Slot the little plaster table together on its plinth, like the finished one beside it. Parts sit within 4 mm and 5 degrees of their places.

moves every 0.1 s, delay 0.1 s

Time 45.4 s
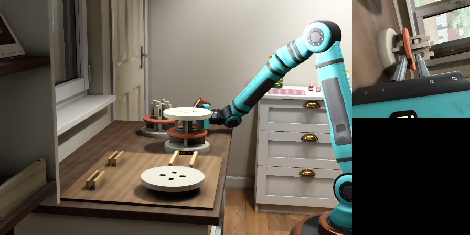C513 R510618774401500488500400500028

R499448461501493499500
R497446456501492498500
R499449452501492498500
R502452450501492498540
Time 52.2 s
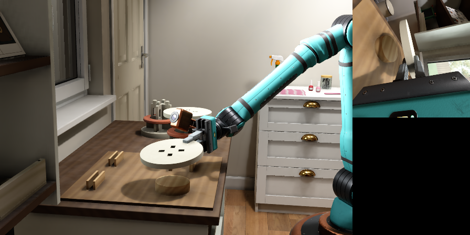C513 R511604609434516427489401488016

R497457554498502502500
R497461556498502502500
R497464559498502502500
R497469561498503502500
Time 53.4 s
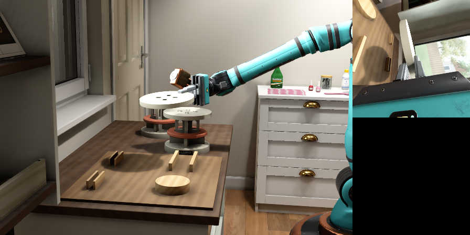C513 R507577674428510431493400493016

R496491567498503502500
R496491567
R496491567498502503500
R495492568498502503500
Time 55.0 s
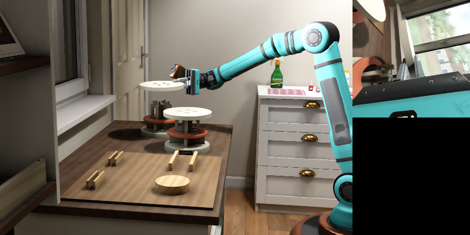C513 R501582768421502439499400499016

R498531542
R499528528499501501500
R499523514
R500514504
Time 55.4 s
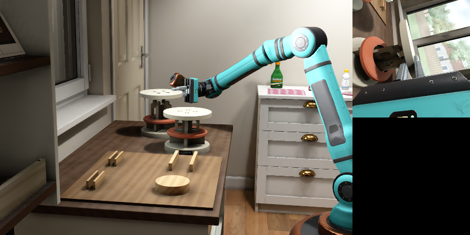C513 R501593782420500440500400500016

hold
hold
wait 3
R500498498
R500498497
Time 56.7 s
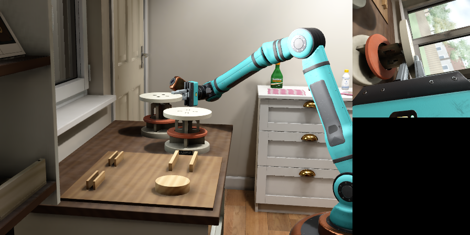C513 R500596782420500440499400500016

hold
R501501499
R500501499
R500502499
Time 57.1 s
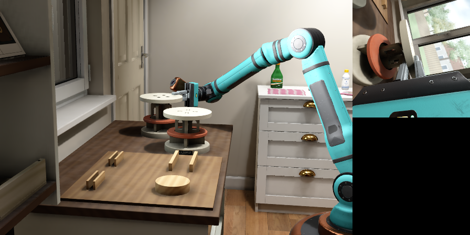C513 R501597782420499440501400500016

R500504499
R501504499
R501504499
R501505499500500500500
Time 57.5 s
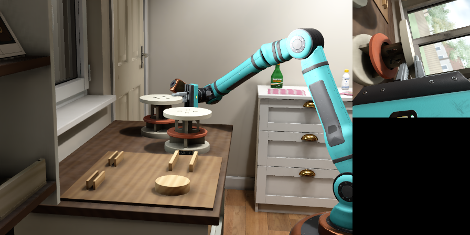C513 R501599782420499440501400501016

R500506499
R500506499
hold
R501501498
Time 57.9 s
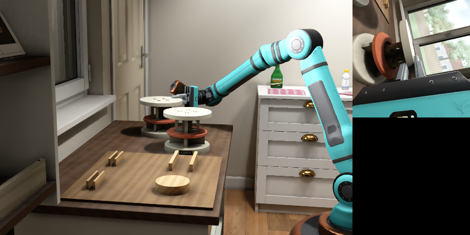C513 R501601782420499440501400501016

hold
hold
hold
R501499499501500499514
hold
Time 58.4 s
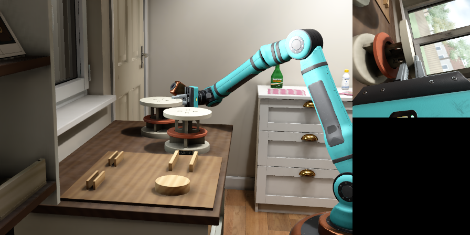C513 R501602782420499440501400501016

hold
R500499499
R501499500
R508499505
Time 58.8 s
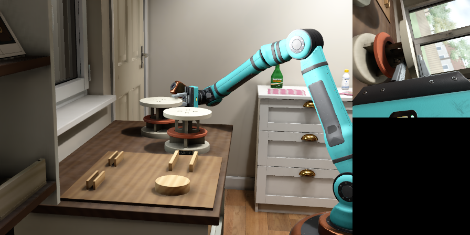C513 R501602782420500440500400500030

R517499511500500500540
R527498518500500500540
R532495522500500500540
R534484524500500500540
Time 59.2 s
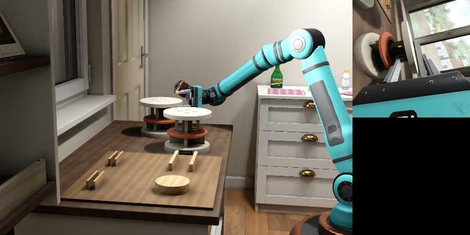C513 R507602787420500441500400500068

R533472523500500500534
R532464522
R530463521
R524469516
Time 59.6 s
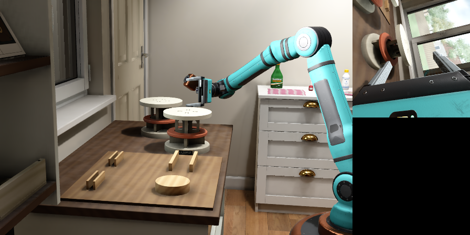C513 R519593795420500441500400500110

R517478512
R509487505
hold
hold
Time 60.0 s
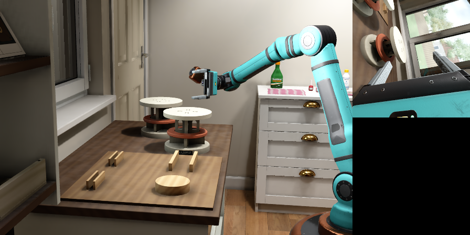C513 R524586800420500441500400500110

hold
hold
hold
hold
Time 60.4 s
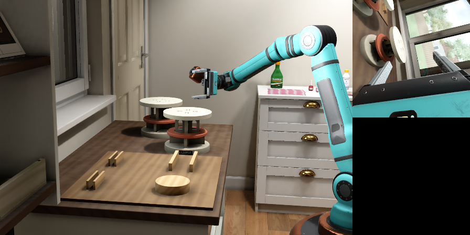C513 R524586800420500441500400500110

hold
hold
hold
hold
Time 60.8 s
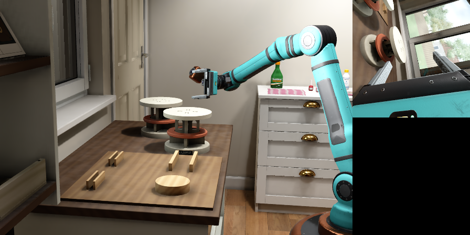C513 R524586800420500441500400500110

done
